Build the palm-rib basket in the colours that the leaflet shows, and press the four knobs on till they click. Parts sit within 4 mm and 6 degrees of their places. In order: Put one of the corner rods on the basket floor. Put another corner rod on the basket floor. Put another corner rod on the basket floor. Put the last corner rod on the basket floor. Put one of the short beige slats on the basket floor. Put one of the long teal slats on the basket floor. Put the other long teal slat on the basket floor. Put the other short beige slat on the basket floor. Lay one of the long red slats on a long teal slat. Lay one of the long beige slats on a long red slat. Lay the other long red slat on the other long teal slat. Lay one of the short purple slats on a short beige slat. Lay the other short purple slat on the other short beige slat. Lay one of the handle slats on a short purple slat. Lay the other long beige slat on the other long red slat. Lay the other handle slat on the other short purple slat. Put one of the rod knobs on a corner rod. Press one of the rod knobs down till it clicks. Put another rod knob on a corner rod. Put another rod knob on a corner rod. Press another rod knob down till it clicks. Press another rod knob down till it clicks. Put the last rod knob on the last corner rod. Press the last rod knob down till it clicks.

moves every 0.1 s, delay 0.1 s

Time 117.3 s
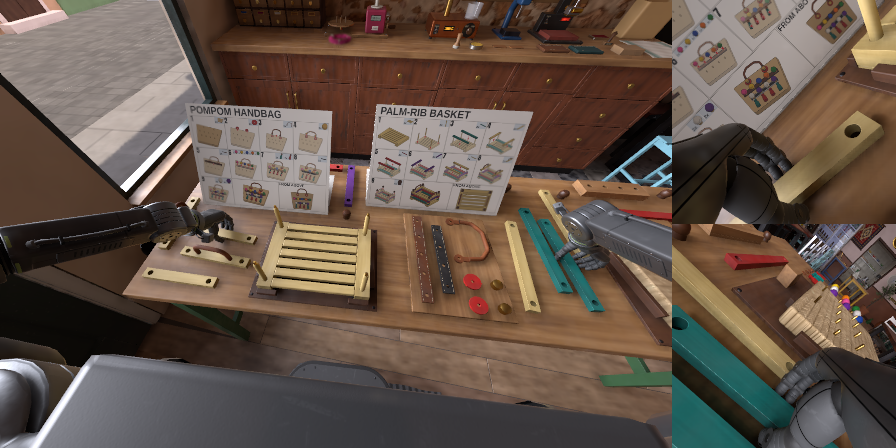C553 R658640327500600500600500492034t513516605i518562606m503563605r490563602l477565591e619562262 L413639349500600500477500403034t512484605i517437606m503438605r489437603l477435592e373556273

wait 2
R500500499t500505500i500494500m500495500r500495500l500494500 L500500499t500493500i500506500m500505500r500506500l500506500
R500498499r500490500 L500499499t500490500i500510500
Ri500493500m500495500 L500498499r500506500
Rt500506500i500494500m500495500r500496500l500495500 Lt500496500i500504500m500505500r500506500l500505500
Rt500501500m500495500r500501500l500495500 L499499499t500501500i499499500m500505500l500504500
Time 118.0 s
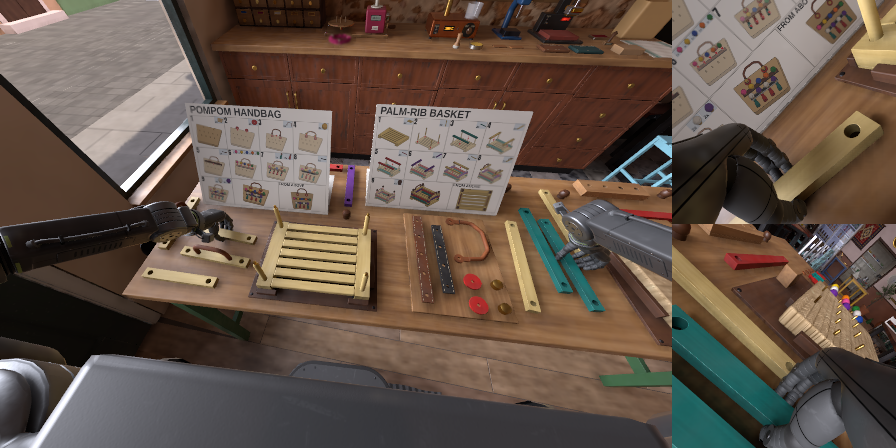C553 R657639327500600500600500492026t513519605i518557606m503558605r489556602l477560591e619562262 L413639349500600500477500403024t512479605i518444605m503442605r489443603l477441592e372556273

Rt500505499i500497499m500500499r500499500l500494500 Lt501495499i499502500m500501500r500502499l500506500
Rt501509497i499495498m500500499r500499500 Lt501489497i499505499r500502499
Rt501515496i499494498m500499499 Lt501484496i500507498m500500499r500502499
Rt501513497r500498500 Lt501486497m500502499r500501500
Ri500492498m500497499l500499500 Lt500487497i500508498m500504499
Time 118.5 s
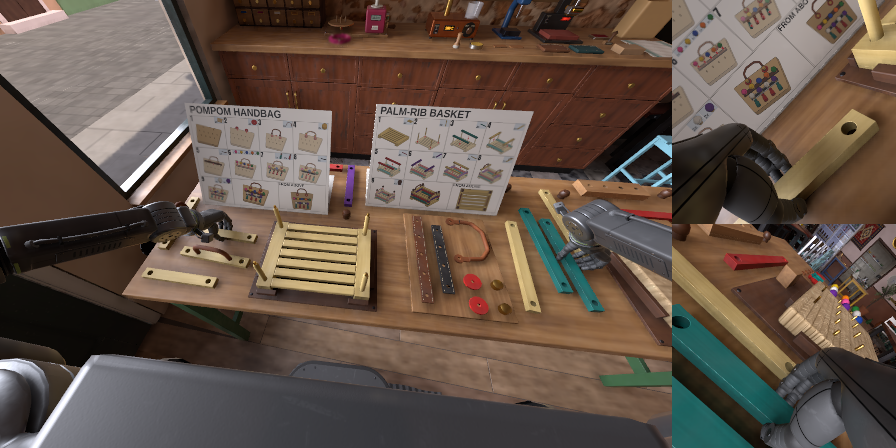C553 R657639326501600500600499492022t513521604i518556606m503556605r489556602l477553591e619562261 L413639348500600500477500403022t513478604i517444606m503443605r489445602l476447592e372556272

Rr500497499 Li500509498r500502499
hold
R499499499t500512497
hold
hold
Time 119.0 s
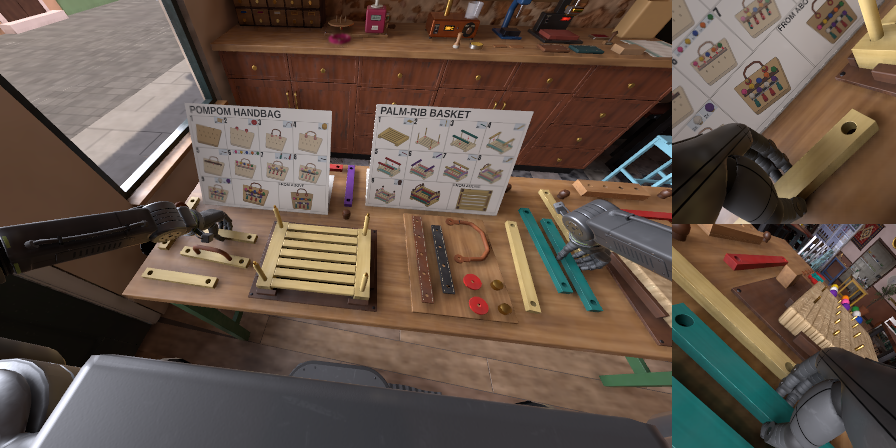C553 R657639326501600500600499492022t513521604i518555606m503556605r489555602l477552591e619562261 L413639348500600500477500403022t513478605i518444606m503444605r489445602l476448592e372556272

R499499499
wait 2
R499488499
R497477500
R486466503500496501500
R472461507500493501500 Lt499487497m501503499r501501500
R452463514500488500500e503485495
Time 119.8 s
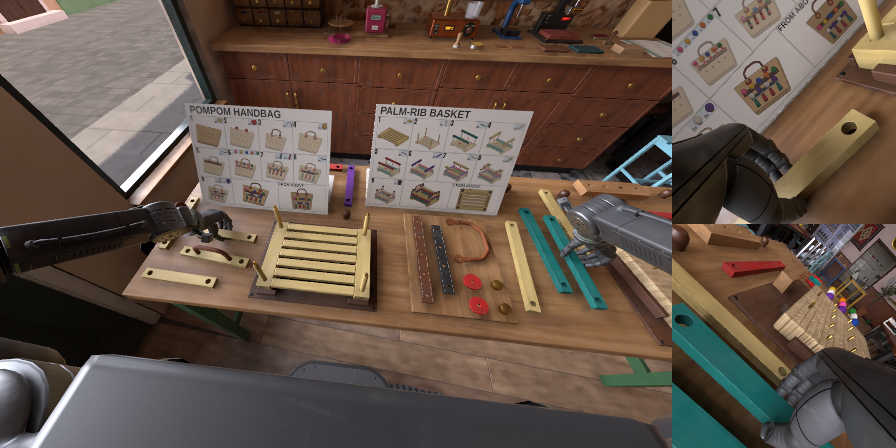C553 R655632327500600500600500494022t513521604i518555606m503556605r489555602l477552591e621558258 L413639348500600500477500403022t513478605i518444606m503444605r489445602l476448592e372556272

R435469519500485500500e500488503
R424476522500482500500e497485512
R419481523500481501500t499512497e493480520 Le500500501
R418483523500479501500e489473528 Le500501501
R418483522499478501500e486474531
